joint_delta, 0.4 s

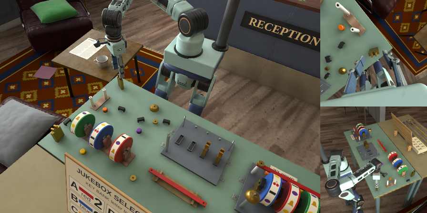R joints 114 80 93 129 -80 85 46, 265 -278 125, 1 0 -100, -52 -86 -1, 66. Torso joints 425. Base. Camera 941 279 855, -59 -27 -76, -46 88 5

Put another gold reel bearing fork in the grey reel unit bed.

R498535441512434476511500 B500500500
